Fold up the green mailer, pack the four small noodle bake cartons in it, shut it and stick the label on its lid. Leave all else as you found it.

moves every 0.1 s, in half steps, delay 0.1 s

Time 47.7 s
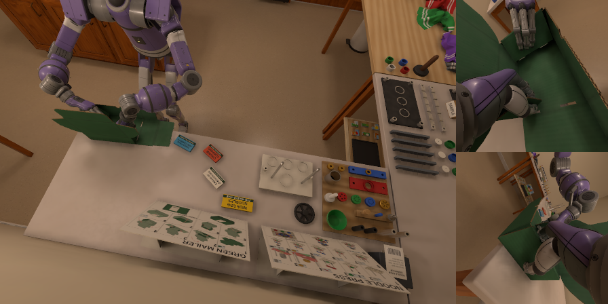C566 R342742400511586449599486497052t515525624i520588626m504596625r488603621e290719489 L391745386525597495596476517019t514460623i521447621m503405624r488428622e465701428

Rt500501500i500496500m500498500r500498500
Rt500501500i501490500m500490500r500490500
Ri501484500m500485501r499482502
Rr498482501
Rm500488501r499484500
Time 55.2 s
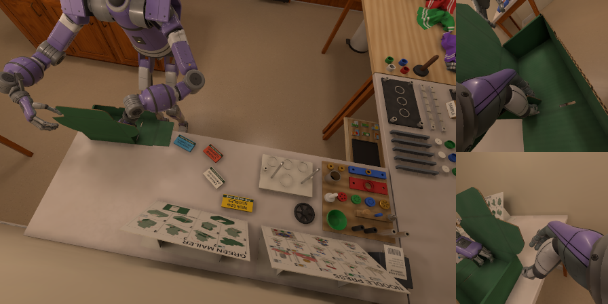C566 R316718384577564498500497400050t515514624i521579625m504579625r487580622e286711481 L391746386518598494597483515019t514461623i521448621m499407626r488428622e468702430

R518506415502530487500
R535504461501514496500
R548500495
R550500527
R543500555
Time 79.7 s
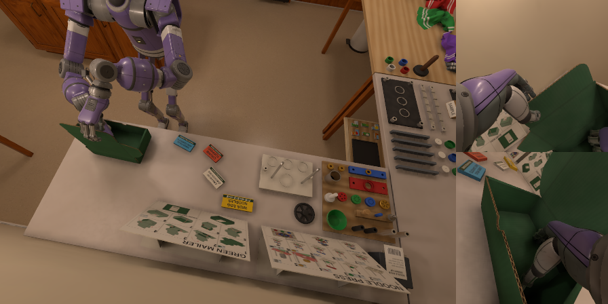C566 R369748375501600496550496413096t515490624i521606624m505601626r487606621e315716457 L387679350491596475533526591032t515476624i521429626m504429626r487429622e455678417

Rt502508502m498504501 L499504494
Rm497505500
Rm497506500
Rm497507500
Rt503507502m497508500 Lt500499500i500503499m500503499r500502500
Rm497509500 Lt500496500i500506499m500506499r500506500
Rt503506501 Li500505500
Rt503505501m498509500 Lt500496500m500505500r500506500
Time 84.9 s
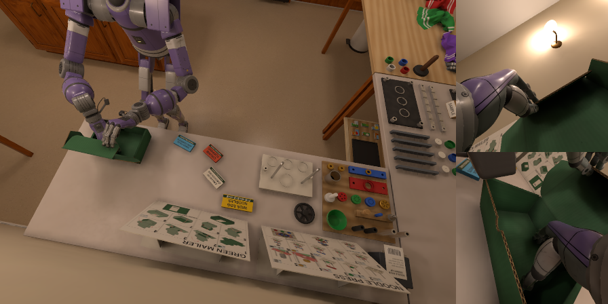C566 R369748375501600496549496413096t515489623i521606624m504604626r487606621e315716457 L387701348468524408509597522001t515462624i522447625m504446625r487448622e456728449

L507476527529500492500t500501500m501499500r500499500
Rm501504501 L507460535537500489500t500501500i501499500m500498500r500498500
L512442542540502486500t500502500i500498500m500497500r500497500
Rm501505500 L520422551546502483500t500503500i500497500m500496500r500496500
L532422549550504484500t500508500i500489500m500491500r500489500
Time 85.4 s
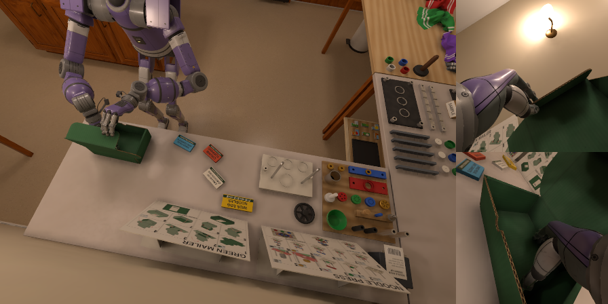C566 R369748375501600496549496413096t515489623i521606624m504604626r487606621e315716457 L390690358471550418517587547006t515465625i522445626m504443625r487445622e469717443

Rt499503500m501506500 L547458521553510490500t500513500i499485500m500487500r500484500
Rm501506500 L565492489555514500500t500516500i499482500m500484500r500481499
Rm501506500 L583514468553520512500t500515500i499485500m500485500r500488499
Rm501507500 L594522459553524522500t500509500r500491499
Rt499503501 L595530453553524531500r500495500
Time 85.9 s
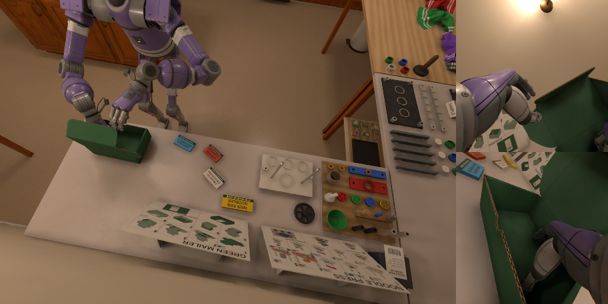C566 R369748375501600497549497413096t515489622i521606624m504604625r487606621e315716456 L406684361464581453526557578045t515483625i521423626m504423625r487424621e486694437

L585536447552520535500
Rm501508500 L568548432550512539500
Rm500506500 L553562416550504537500
L535572410548498536500
Rm500502501 L521576408543494532500
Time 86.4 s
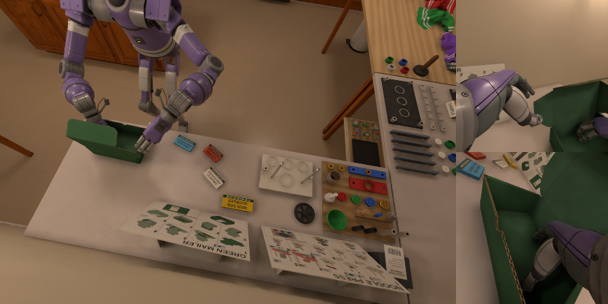C566 R369748375500600498549498413096t515488622i521606624m505611625r487606621e315716456 L424696346435575496523525594050t515486625i521421626m504421625r487420622e489689438

Rm500500501 L506578424533492524500
Rm500498501 L493576440526492517500
Rm499497501 L484576450521492514500
Rm499496501 L468566463518494511500
Rm499495502 L449548479511496506500
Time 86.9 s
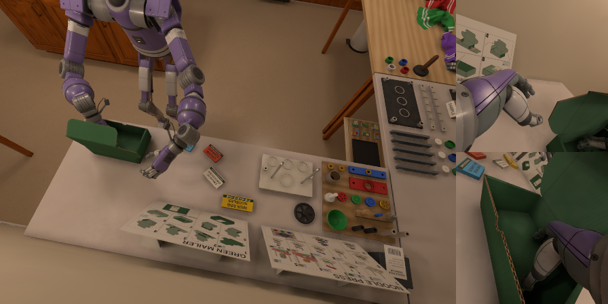C566 R369749375500600498549498413096t515488622i521606624m504612624r487606621e315716456 L423714331420559510515504599050t515486625i521421626m504421625r487420622e467690424

Rm499494502 L449528500
Rm499493502 L459514522502498500500
Rm499492502 L477502547e566542544
Rm499491502 L482498567e582536555
Rt500504501m500490503 L473498570
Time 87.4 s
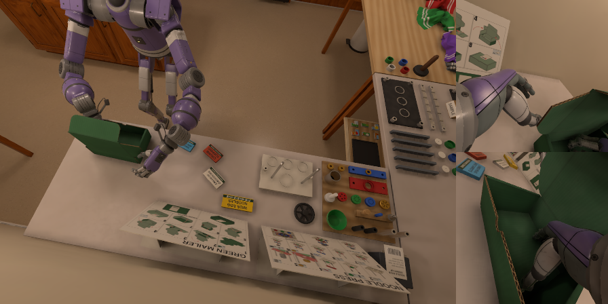C566 R370749374500600498550498413096t515488622i521606624m504611624r487606621e315716456 L413718336419558511514501599049t514485625i521421626m504421625r487420622e467696426

Rm500489503 L456498566
Rt501504501 L437498545t502503500
Rm500488503 L425500523t504504500
Rt501505501m500487503 L436500508t504505500
L465500501t504505500
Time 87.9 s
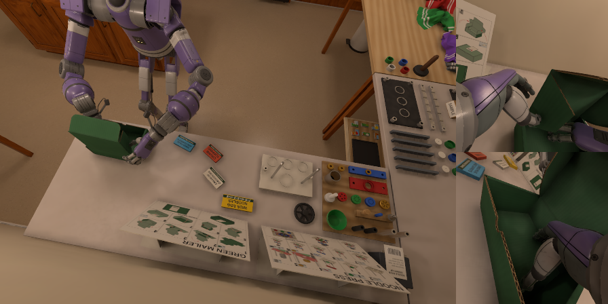C566 R370749374501600497550497413096t515487622i521606624m504610625r487606621e315716456 L400717349419558511514501599049t513485624i521421626m504421625r487420622e476700434

Rm500486503
Rm500485503 Lt504502500
Rm500484502
Rm500483502 L497502496t501500500i500504500m500504500r500503500
L493502497i500510500m500509500r500509500
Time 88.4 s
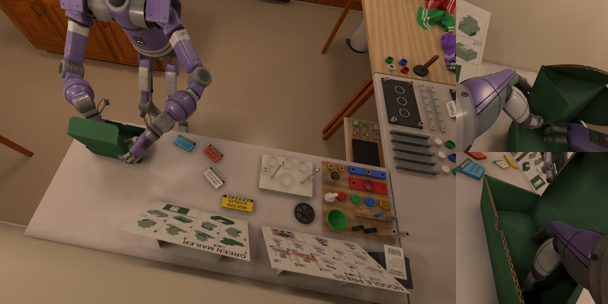C566 R370749374501600497550497413096t515487622i521606624m504610625r487606621e315716456 L398717349419558511514500599052t516488624i521421626m504421625r487420622e475701433

Rm500483503 L489502498t500499501i500513500m500512500r500512500
L485504499i500514500m500512500r500512500
L485504499i500507500m500512500r500512500
L487504496t500499500i500507500m500506500r500505500
L487504496i500503499m500500499r500506500
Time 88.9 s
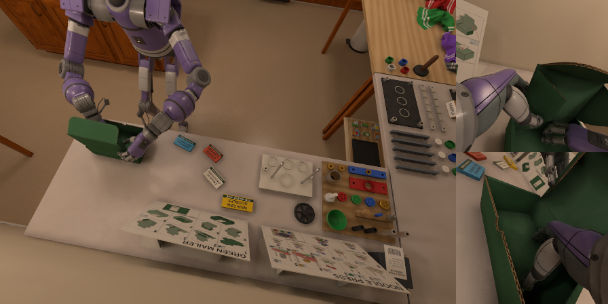C566 R370748374501600497550497413096t515488622i521606624m504605625r487606621e315716456 L395717349419558511514500599035t514488625i521437626m504438626r487437622e474701433

Rm499488502 L487504494t501492499i499505498m500499499r500505500
Rm499490502 L486506492
Rm499493502 L488506490t502491499i500505499m500503500r500505500
Rm499495502 L490504492t501492499i500505499m500504499r500504500
Rm499496503 L495504493i500506499r500504500
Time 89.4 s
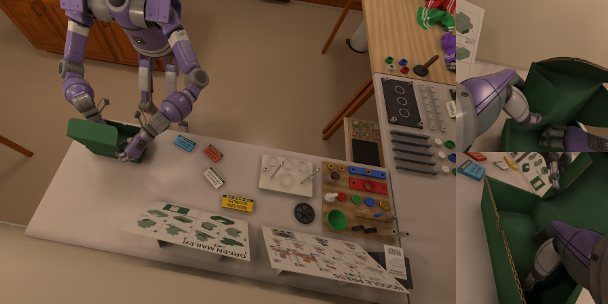C566 R370748375501600496550496413096t515488622i521606624m505600625r487606621e315716456 L392717348419558511514500599025t515481624i521443624m504439625r487444622e471701431

Rm498497503 Lt500492499i500506499m500504499r500503500
Rm498499502 Lt500491499i500506499r500503500
Rt502504501m498500502 Lt500490499i500506499m500504500r500503499
Rm498501502 Lt501489498i499507498m500504500r500504499
Rm498502501 Lt501489498i499509498m500505500r501504498
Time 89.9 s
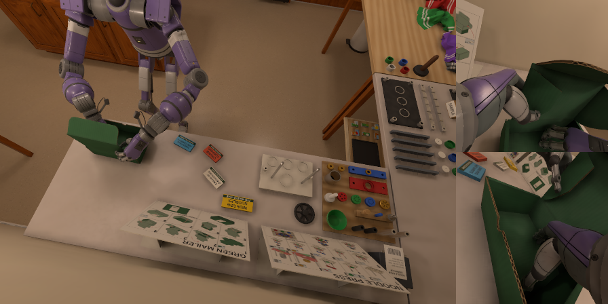C566 R370748375501600496550496414096t515488622i521606624m504600626r487606621e315716457 L392718348419558511514501599014t514475624i521448624m504445624r487448622e471701431

Rm498504501 Lt501489498i499509498m500505500
Rm498505501 L499506496t500490498i500509497m500504499r501504498
Rm498506501 Li500509497m500504499r500502499
Rm498507500 Lt500494499i500506498m500503500r500500501
Rm498508500 Lt499495500i499505499m500501501
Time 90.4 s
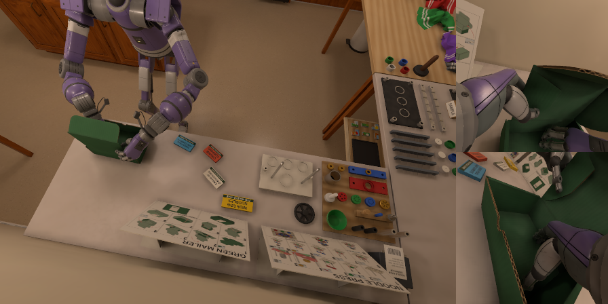C566 R370748375501600496550496414096t515489623i521606624m504601626r487606621e315716457 L392718348419558511514501599005t515471623i522452625m504450624r488450621e471701431

Rm498509500 Lt499497500i499503499
Rm498510499 Lt499498500
Rt503503500 Li499503499r500501499
Rm498510499 L502506498t499499500i500502500
Rt503503501m498508500 L522506508t500499500i500501500r500501500
L546506518t500500499i500499500m500499500r500499501
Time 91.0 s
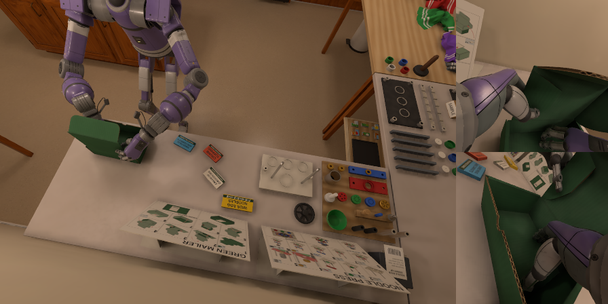C566 R369748375501600497550497413096t515489622i521606624m504605625r487606621e315716456 L392717348419558511514501599006t514472624i521452625m504450625r488450621e471701431

Rt502503501 L566504504t500501500m500499500r500499500
Rm499502500 L574502482i500498500m500499499r501500499
Rm499500501 L582502472t500501500i500498500m500499499r501500498
R496528503m500498501 L593500474t500504499i500493500m500495499r500494500
R496516503t501503501m500497501 L595496486t501508500i500482501m500486500r500486500e526482509
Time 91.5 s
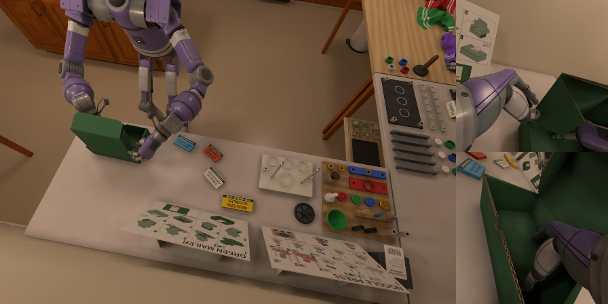C566 R369749375500600498550498413096t516489622i521606624m503612624r487606621e315715456 L408718347419558511514500599011t514474624i521449625m504448625r488447622e477701435

R496498503m500496501 L585494498500502498500t501512500i500482500m500484500r500482500e531480512
R497470505m500494501 L565492510496506491500t501515501i500478500m500482501r500480500
R497438505m500493501 L549492523494512479500t500517500i500480499m500479500r500480500
R498404509t499498500m501497500 L538488537487522466500t500518500i500480500m500480501r500485500
R496392519t499496500 L533490545483530454500t500514500i500485500m500482500r500484499
